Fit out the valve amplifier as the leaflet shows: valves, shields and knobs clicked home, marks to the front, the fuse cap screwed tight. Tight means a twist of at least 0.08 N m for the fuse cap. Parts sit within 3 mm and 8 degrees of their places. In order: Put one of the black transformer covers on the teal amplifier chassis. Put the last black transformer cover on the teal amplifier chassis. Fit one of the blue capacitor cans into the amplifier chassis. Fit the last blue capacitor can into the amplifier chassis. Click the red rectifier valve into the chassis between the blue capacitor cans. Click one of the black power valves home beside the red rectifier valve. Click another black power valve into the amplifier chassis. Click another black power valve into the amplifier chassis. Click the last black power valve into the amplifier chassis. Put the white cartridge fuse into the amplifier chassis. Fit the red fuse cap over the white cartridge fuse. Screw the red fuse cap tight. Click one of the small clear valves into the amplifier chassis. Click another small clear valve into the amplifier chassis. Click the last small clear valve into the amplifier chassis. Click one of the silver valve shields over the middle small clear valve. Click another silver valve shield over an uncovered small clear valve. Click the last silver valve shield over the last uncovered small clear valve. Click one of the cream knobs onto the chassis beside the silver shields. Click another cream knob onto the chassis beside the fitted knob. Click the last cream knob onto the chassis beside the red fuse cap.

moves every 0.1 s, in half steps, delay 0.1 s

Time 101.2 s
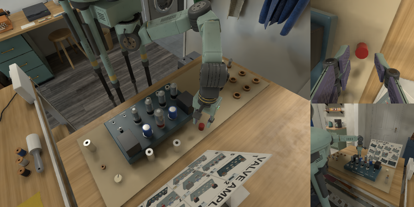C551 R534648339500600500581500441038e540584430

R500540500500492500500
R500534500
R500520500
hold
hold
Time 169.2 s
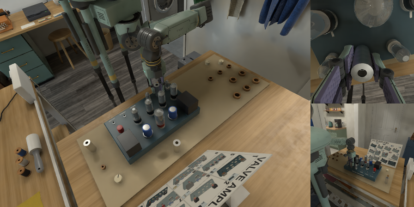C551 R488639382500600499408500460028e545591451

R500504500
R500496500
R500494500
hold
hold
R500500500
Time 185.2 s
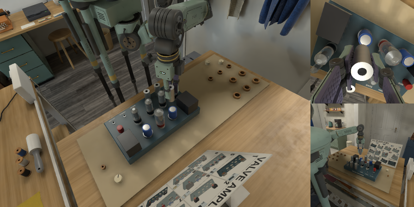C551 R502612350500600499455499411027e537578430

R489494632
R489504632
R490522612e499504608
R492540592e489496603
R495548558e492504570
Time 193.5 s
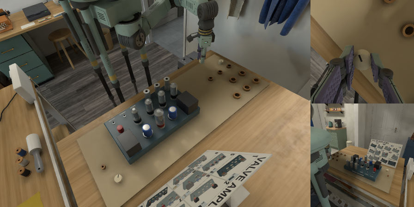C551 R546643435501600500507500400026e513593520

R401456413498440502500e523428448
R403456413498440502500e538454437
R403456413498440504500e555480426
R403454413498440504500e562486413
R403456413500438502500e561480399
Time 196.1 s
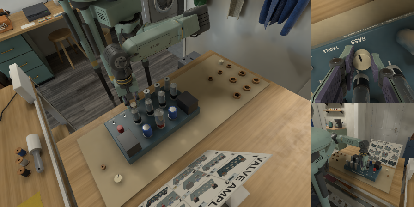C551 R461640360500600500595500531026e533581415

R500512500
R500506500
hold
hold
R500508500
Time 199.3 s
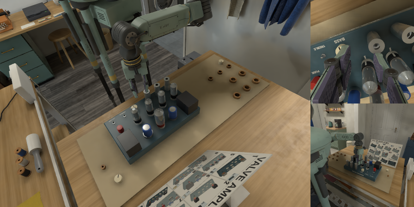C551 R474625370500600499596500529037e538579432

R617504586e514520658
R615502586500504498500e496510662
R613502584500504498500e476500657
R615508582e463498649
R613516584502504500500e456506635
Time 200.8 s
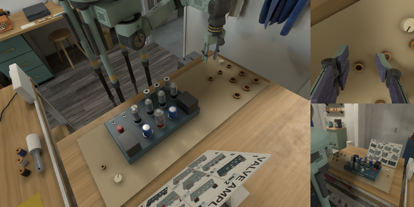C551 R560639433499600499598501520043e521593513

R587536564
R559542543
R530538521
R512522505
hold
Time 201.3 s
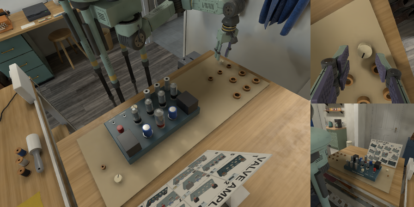C551 R578648447499600500598501518043e521599515

hold
hold
R500518500500500498497
R502536500
R502544500498500500494
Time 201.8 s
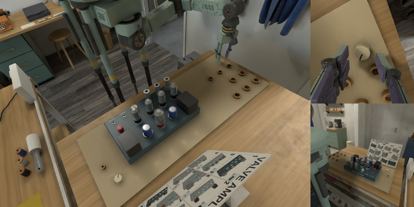C551 R579650447500600500598500518043e521600515

R500536498
R498520500
hold
hold
R502500500500500500479
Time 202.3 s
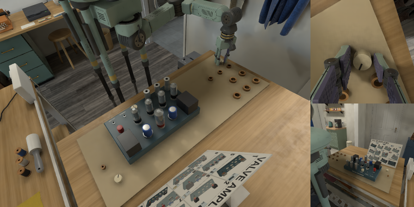C551 R579658447500600500598500518037e520604516

hold
R500500500
hold
hold
hold
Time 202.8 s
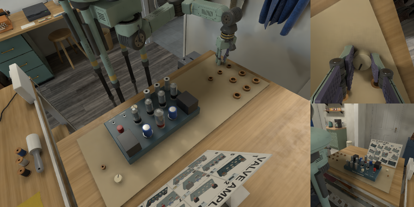C551 R579658447500600500598500518026e520604516

hold
hold
R496472496500504500500
R487446489500508500500
R459438468500522500500
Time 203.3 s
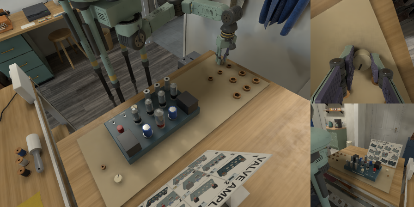C551 R578654446500600499599500517026e520603516

R430452450502534500500
R409460434502546500500
R398460425500552502500
R394460423500554502500
R396462423500554502500e515456471
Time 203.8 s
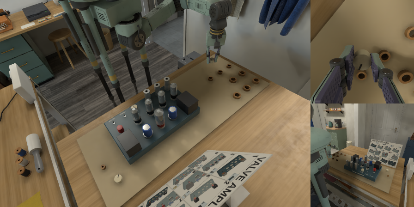C551 R558642432501600500598499482026e521596513

R392462420500554502500e517446461
R394462423500552502500
R394462423498554502500
R394462421500556502500
R394462423500554504500
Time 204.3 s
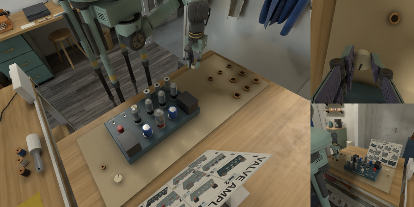C551 R531632412501600500579499438026e527586503

R394462421500554502500
R394466421500554502500
R393472418500554502500e541484379
R391484418498556502500
R389494418498556502500
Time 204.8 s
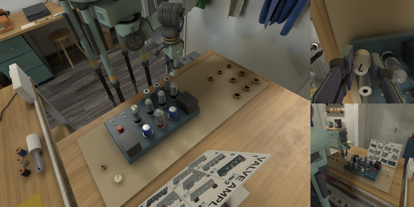C551 R504624392501600501541500409026e537578477

R392500420500556502500
R391500418500556502500
R389500416498556502500
R391502418498554502500e477504349
R391512418498556502500
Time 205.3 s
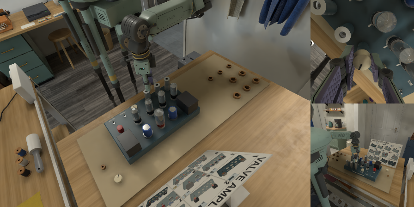C551 R476623371501600500493500400026e538574440

R393526418500556502500
R404538427498550500500
R415544438498542502500
R443546459498528502500
R472544477498514502500
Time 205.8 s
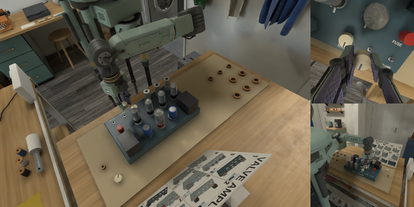C551 R451631354500600501451501413026e527577406

R495528492498504502500
hold
R500502498
hold
R500502500
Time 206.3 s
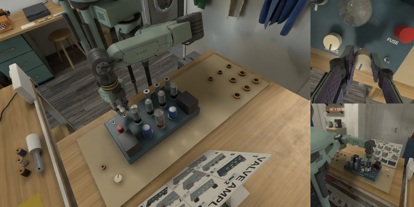C551 R450636352500600500448500414026e525581402

R500514500
R500526500
R500532500
R500526500
R500514500
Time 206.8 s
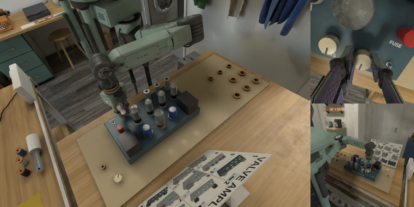C551 R450641352500600500449500414026e525582401

hold
hold
hold
R500508500
R500516500
R500520500
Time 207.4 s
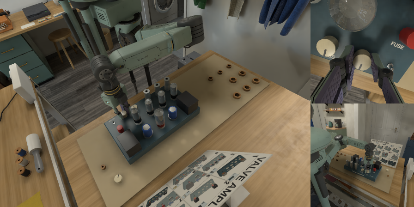C551 R450643352500600500449500414026e526584401

R500518498
hold
hold
R500508498
R500498498
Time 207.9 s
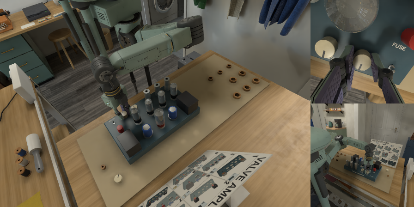C551 R450644352500600500449500414026e526584401

hold
R500496498
hold
hold
R500500500500500500500
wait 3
R500500500500500500511
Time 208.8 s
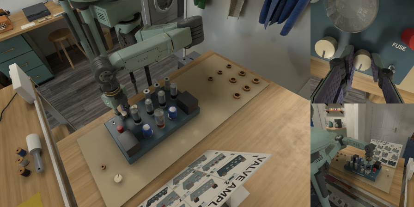C551 R450644352500600501449501414026e525584401

hold
hold
hold
R500490500
R500464498498500500500
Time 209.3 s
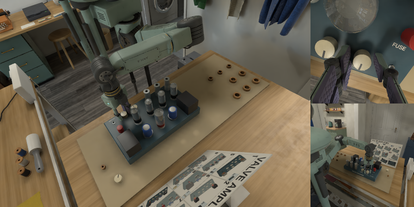C551 R450644352500600501449501414037e525584401

R501440486498494500500
R499436464500480500500
R498446432500464500503
R499458400500448500500e456494452
R500470380500436500504e447510437
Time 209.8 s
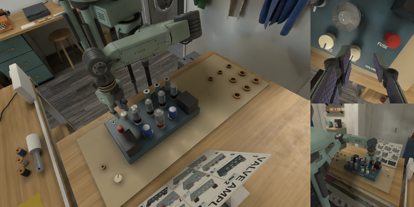C551 R450631345500600500460500408037e521578399

R499486373500432500500e439512435
R499494371498430500500e429502438
R499500369498430498500e421502439
R501514376498434498500
R500542388496442500500
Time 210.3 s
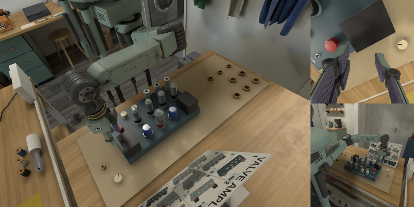C551 R449627313500600501517501402041e505579383

R500570408496450500503
R501586424496458498500
R499584442496470498500
R499570464498482500500
R502550482498490500500
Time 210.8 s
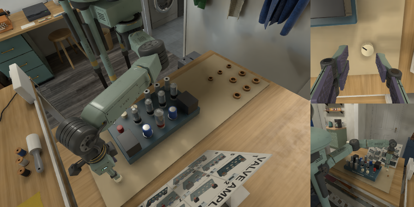C551 R449641292500600501554501416044e489589371

R501526494
hold
hold
hold
R500518500500500500496
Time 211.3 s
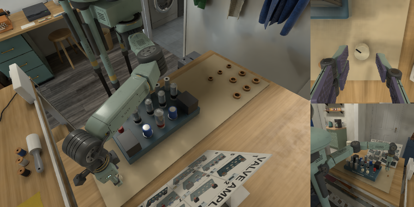C551 R449649288500600500560500420044e488592370

R500536500500500500493
R500544500
R500536500
R500520500
R500508500
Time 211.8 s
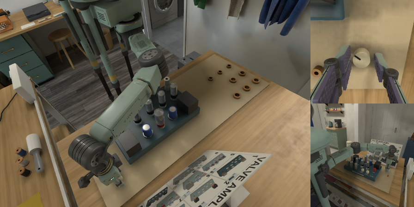C551 R449656288500600500559500420037e489596369

hold
R498500500500500500479
hold
R500500500
hold
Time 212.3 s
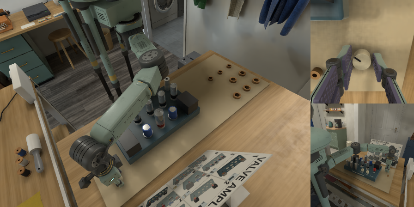C551 R449657288500600500560500420030e489596369

hold
hold
hold
hold
R500472504
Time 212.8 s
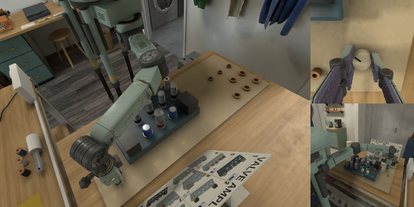C551 R449657288500600500560500420026e489596369

R497444512500496500500
R493418540500486500500
R486410567500476500500
R484410587500470500500
R482414595502466500500
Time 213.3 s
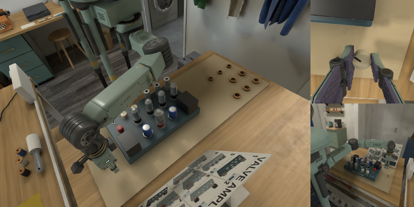C551 R448643296500600499566499425026e494587373

R481422603502462500500
R481436609504460502500e546466546
R478472615504460502500e551494539
R477504623504456500500e555514535
R478526617502458500500e547512532
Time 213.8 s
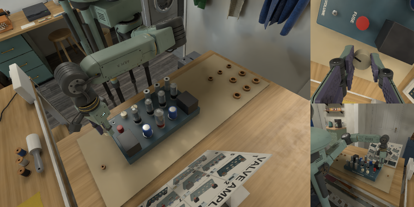C551 R442627325500600499589499454026e507576386

R481534603502464500500e540520524
R486538567504476502500e528536506
R493540534504488502500e514538495
R497528510
R500512504500498500500
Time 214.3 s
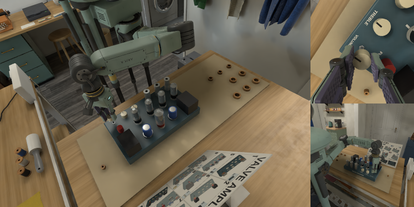C551 R439635343500600500597500475026e516582390

hold
hold
R500514498
R500528498
R500532500
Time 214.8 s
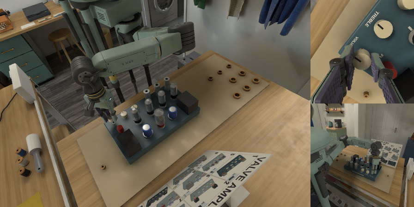C551 R439638343500600500597500476026e516583390

R500526500
R500514500
hold
R500500500
hold
R500502500
R500508500
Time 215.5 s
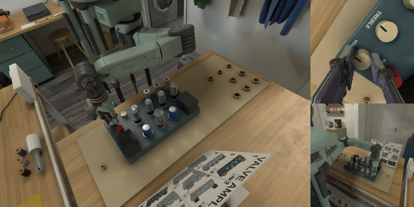C551 R439642343500600500597500476026e516585390

R500516500
R500518500
R500518500
hold
hold
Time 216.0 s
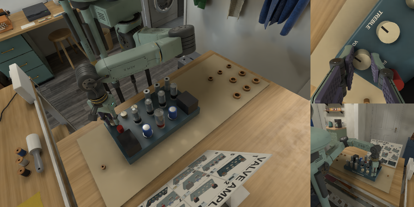C551 R439644343500600499597500476026e517586389

R500506500
R500498500
R500496500
hold
hold
R500500500500500500500
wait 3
R500500500500500500511
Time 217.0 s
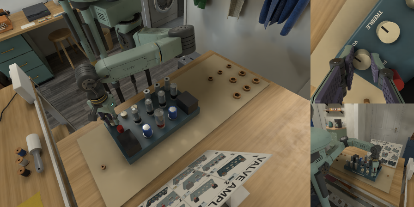C551 R439644343500600499597500476026e516586389

hold
hold
hold
hold
hold
R500490500
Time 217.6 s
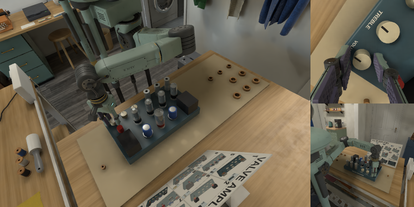C551 R439644343500600499597500476037e516586389

R500464502
R503438510
R505426535
R509424561
R511430587502500500500
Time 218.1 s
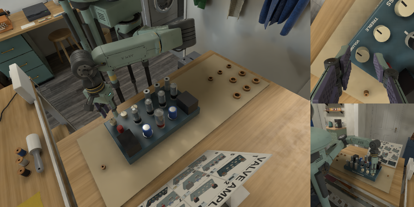C551 R439631348500600499597500476037e517581392

R512438599
R513442602
R513450585e522482544
R508462565e516490529
R505478541
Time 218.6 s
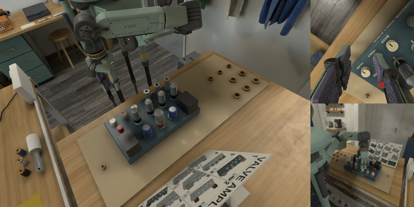C551 R442617369500600499597500476037e523573405

R502492520
R501498506
hold
hold
hold
